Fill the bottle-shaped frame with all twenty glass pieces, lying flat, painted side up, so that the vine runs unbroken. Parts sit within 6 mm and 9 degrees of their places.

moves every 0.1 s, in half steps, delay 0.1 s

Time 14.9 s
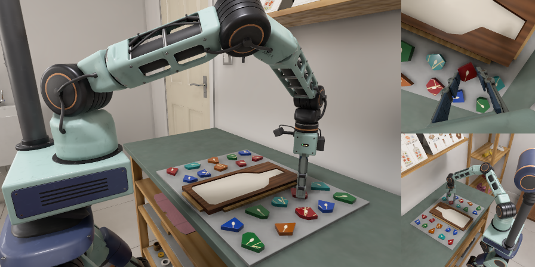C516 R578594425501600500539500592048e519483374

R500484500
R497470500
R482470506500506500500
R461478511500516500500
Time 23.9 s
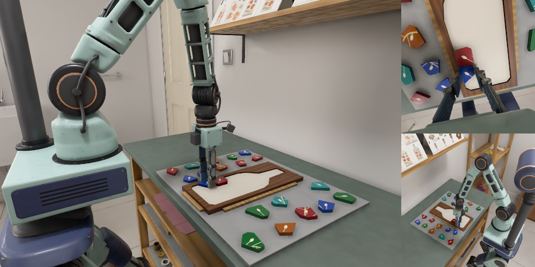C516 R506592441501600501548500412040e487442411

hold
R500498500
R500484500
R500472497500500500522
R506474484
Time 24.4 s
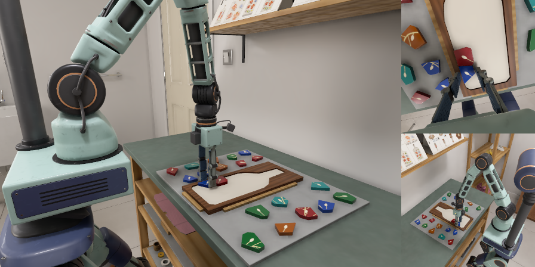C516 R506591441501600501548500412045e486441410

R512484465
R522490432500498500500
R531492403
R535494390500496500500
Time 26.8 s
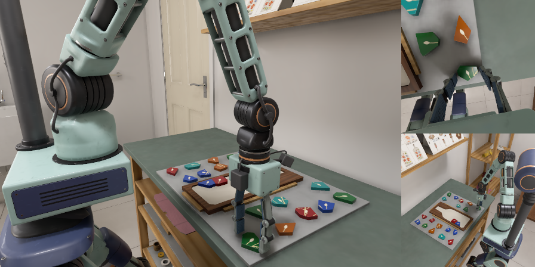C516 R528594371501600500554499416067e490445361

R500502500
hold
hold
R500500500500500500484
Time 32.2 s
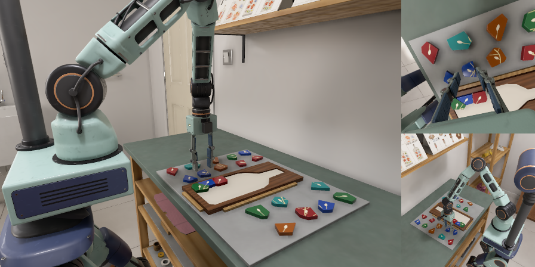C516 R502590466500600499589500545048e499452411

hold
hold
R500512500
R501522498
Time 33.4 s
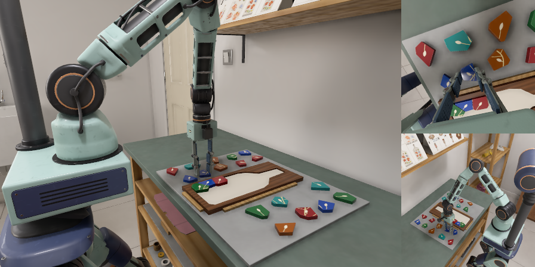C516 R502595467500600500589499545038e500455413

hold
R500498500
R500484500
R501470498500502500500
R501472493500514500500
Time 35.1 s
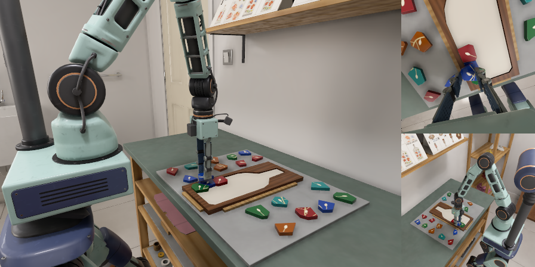C516 R503586443500600500528500404038e483438409

R501500456499592502500
R501502456498592499500
R503502457498594499500
R501502456498594499500
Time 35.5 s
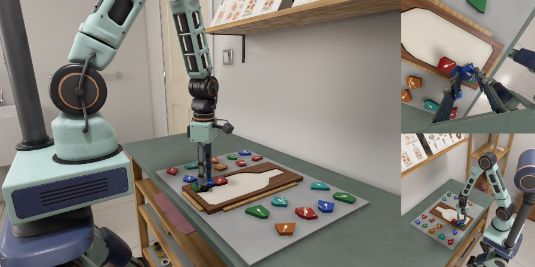C516 R504587433500600500459501409038e479436409

R503506457498588499500
R502508467500566500500
R501508480500540500500
R501504490498520499500
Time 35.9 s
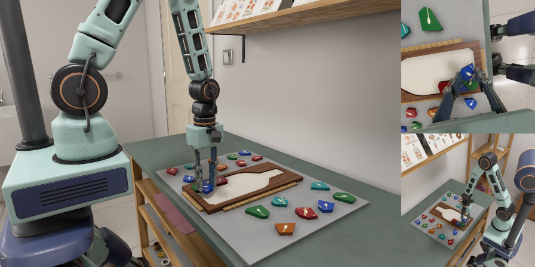C516 R504588425501600501416501446038e477435410

R498502499
R499500502500500500500
hold
hold
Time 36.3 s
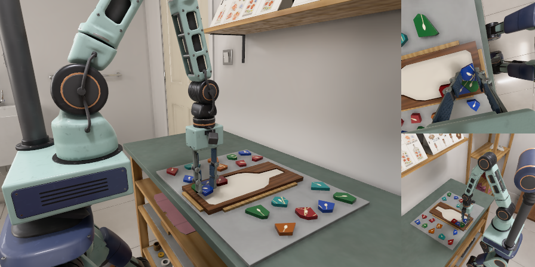C516 R504588425501600500413501450038e477436411

R501504498
R501510498
R500516500
R497518500
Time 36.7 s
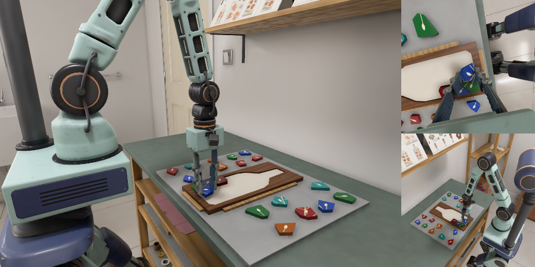C516 R504590424501600500413501450038e479436411

R497512500
R497506500500500500510
R497502500500500500507
hold
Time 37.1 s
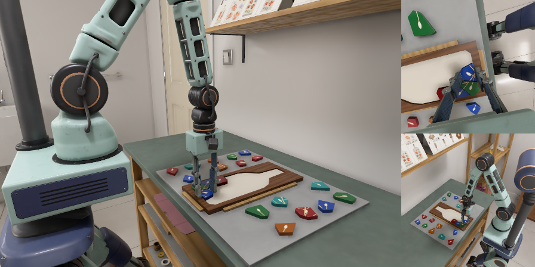C516 R504592424501600500413501450044e481438413

hold
R500496500
R500484500
R499472502500498500508
R495474509500488500500e479484487
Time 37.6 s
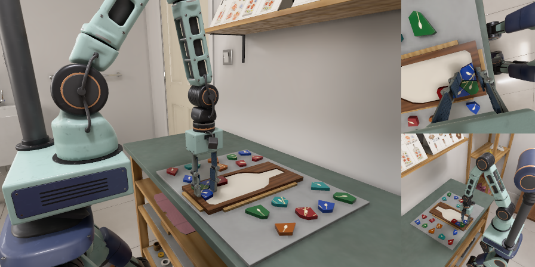C516 R503591424501600500413501450045e479437412

R486484522500470500500e485490495
R475492542500442500500e486496507
R462494559499418502500e484498515
R457494568499408502500e486500519
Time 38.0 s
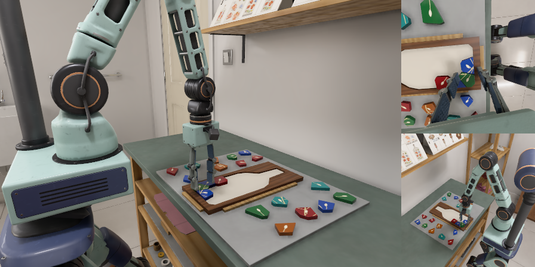C516 R500587429501600500427501431053e475434411

R457496571500406500500e491502519
R455500570502404501500e497504521
R455502570502406501500e502508523
R457502571502406501500
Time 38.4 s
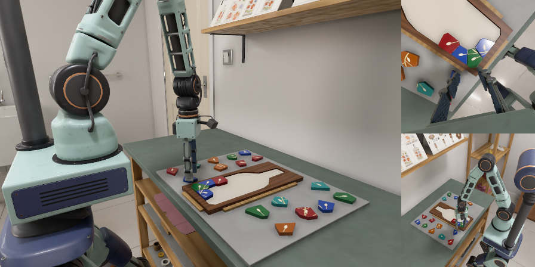C516 R491586445501600500490500400053e473435416

R458502570502406501500
R457504568502406501500
R457506568500406500500
R455510570500406500500
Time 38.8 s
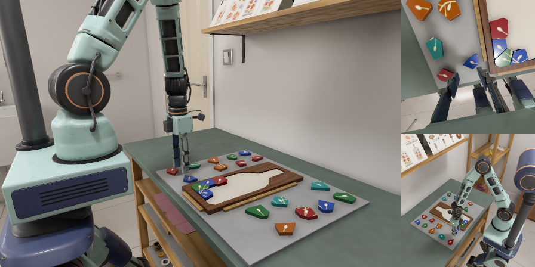C516 R481586460501600500558500419053e474438422

R458512567502410501500
R468512552502432501500
R481512531500458500500
R490508515502480501500
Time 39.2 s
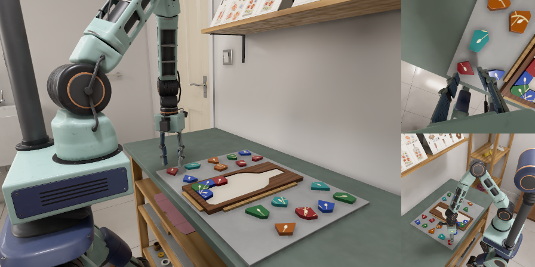C516 R473589474501600500595499469053e477443429

hold
hold
hold
R501510498500500500500
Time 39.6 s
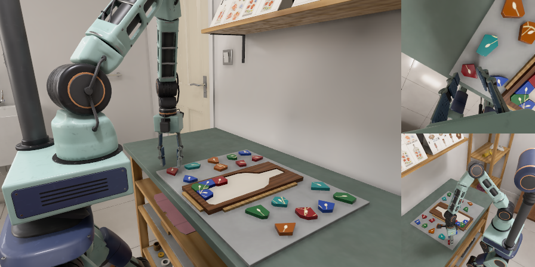C516 R472590475500600501598500478053e478445430

R501520498
R502522501
R502518501
R500512500
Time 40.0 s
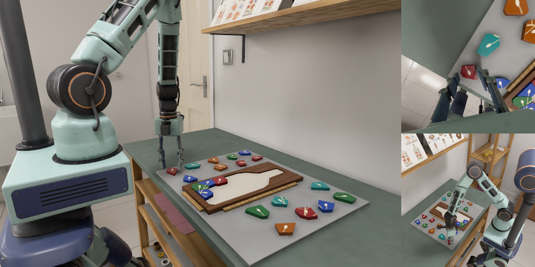C516 R472593475500600501598500478053e478446433

R499506502500498500484
hold
hold
hold
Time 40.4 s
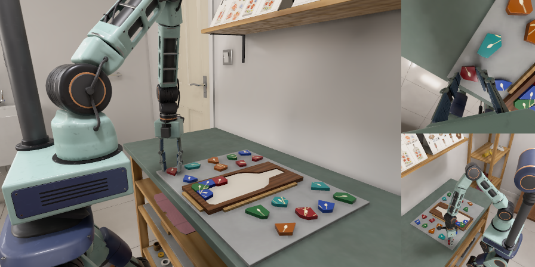C516 R472595476500600500598500479044e478448434

R498496499
R498484499e502492486
R503470497e502484473
R510472485500494500500e506482468
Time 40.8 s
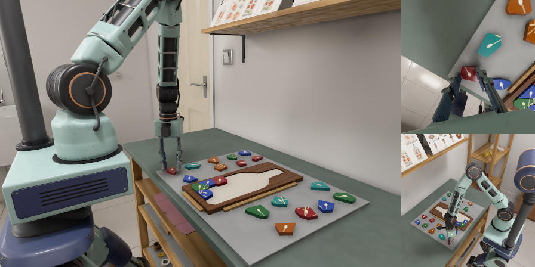C516 R472593476500600501598500479043e478447433

R519482469500482500500e513486464
R538486441500466500500
R555486415500452500500
R560488404499446502500
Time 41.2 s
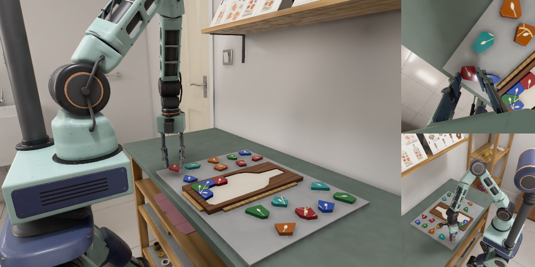C516 R476589468501600501600499493043e481443424

R560492404497446500500
R563496403498444499500
R561496402500444500500
R561498402500444500500
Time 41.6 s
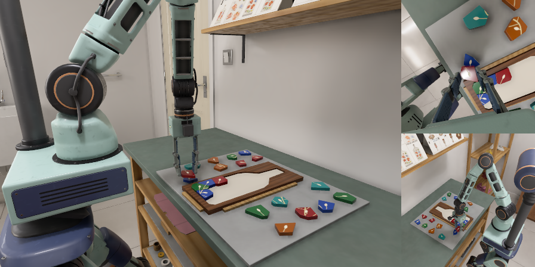C516 R490587447500600501594499533043e487440405

R563500403498444499500e517506404
R563504403498444499500
R560506406498448499500
R545508430498460499500
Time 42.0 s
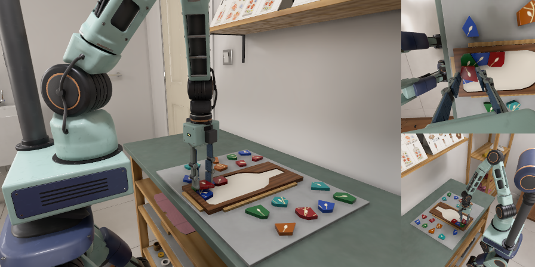C516 R503587426500600501572500569043e490441383

R527510457498474499500
R513506482498488499500
R504502495
R500500500
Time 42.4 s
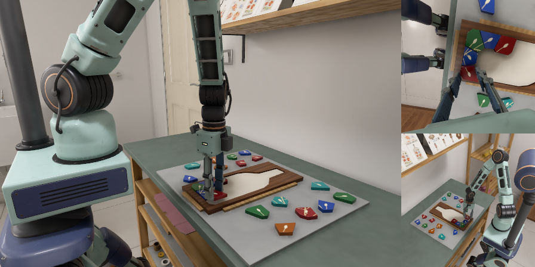C516 R510589415500600500557500583043e492443373

hold
hold
R502502501
R503504503500498500500
R502506504
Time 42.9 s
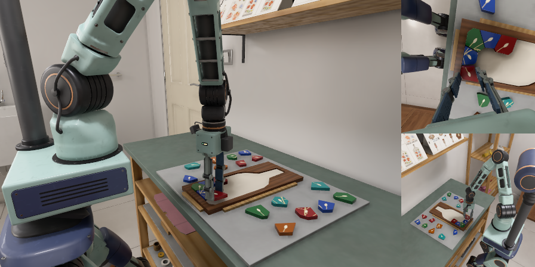C516 R510589415501600500556500583043e492443374

R499508502
R498514499
R498516499
R498510499
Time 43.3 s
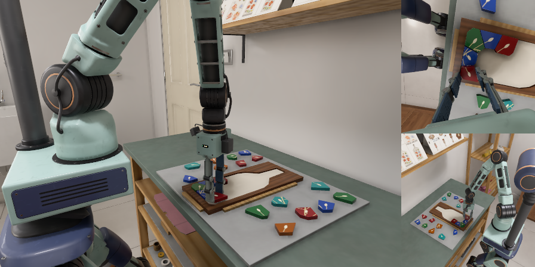C516 R510591415500600500556500583043e494445375

R498504499500500500510
R498500499500500500507
R500500500
hold
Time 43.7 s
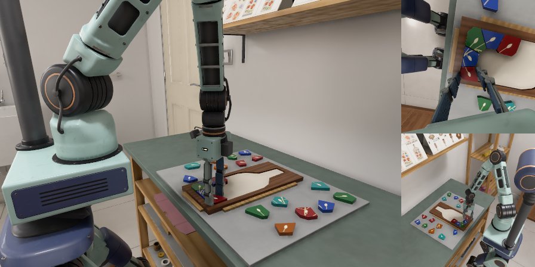C516 R510592415500600500556500583053e495445375

R500498500
R500484500
R500472503
R507476514500496500500
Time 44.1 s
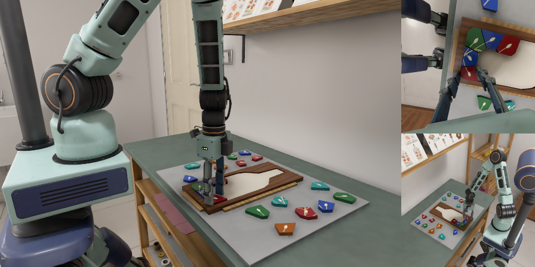C516 R510591415500600500556500583051e494444375

R515486532500488500503
R530490563500476500500
R540492588500468500500
R547494602500464500500e552546529
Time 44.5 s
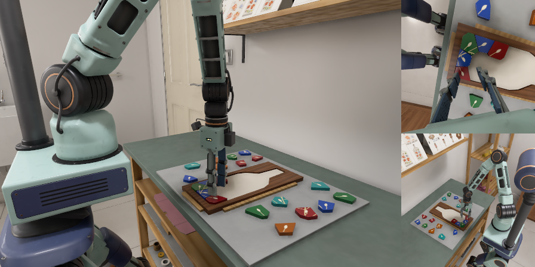C516 R513587422501600500548500588051e494445375

R547498602500462500500e553552533
R547500602501462498500
R547500602501464498500
R545500600501464498500
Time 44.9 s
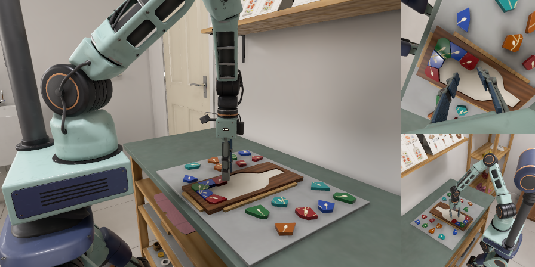C516 R523586444500600500521500598053e505456383

R545504600501464498500
R545504600501464498500
R547506604501464498500
R548508603501464498500e523568568
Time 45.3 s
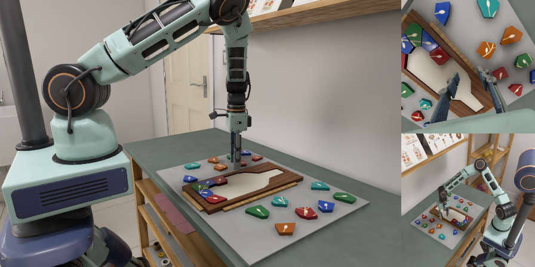C516 R533586466500600500494500600054e513468396

R544512596501466498500e516568567
R534514574503474497500
R522512545503484497500
R511506518503492497500
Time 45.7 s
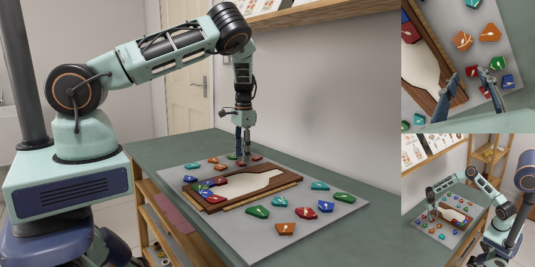C516 R542589486499600500470500595054e517482411

hold
R500500500
hold
R500502500
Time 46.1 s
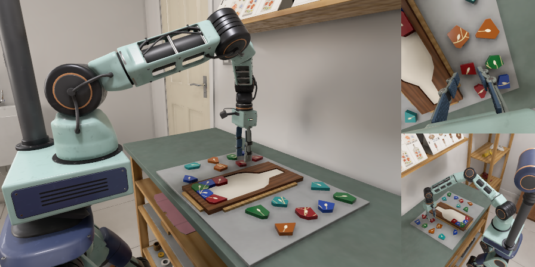C516 R543590488500600500466500594054e517484412

R500510500
R500520500
R502522501
R500518503
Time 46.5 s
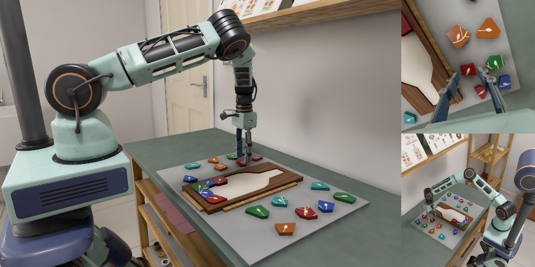C516 R544592488501600500467500594053e517485413

R500512500
R500506500498502499483
hold
R500500500500500500500
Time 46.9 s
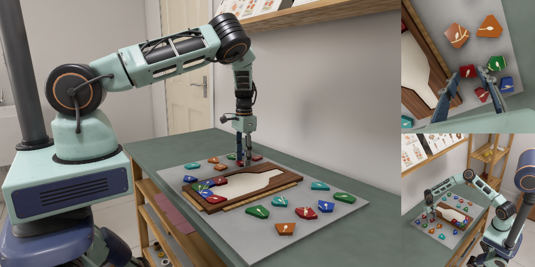C516 R544595489501600500467500594052e517487414

hold
R501498498
R500484500
R500470500500502500500
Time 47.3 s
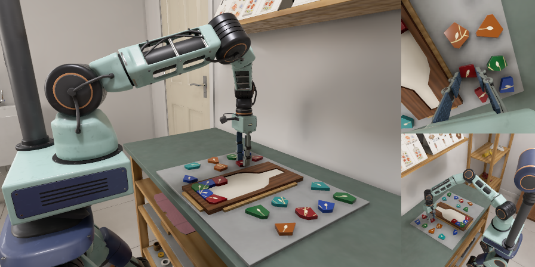C516 R544595489501600500467500594043e517487414

R504470495500512500500
R508482491499528502500
R517488483499554502500
R524490476500576500500e499486489
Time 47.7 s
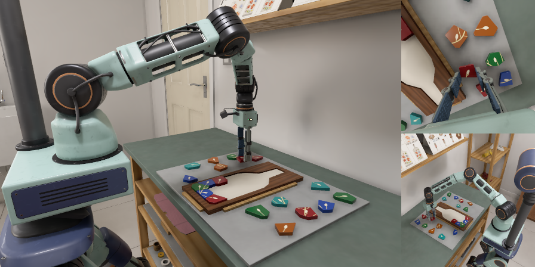C516 R544589488501600500477500597043e517483413

R526490473500586500500e499486486
R526492473500588500500
R529494472500588500500
R528496471500590500500
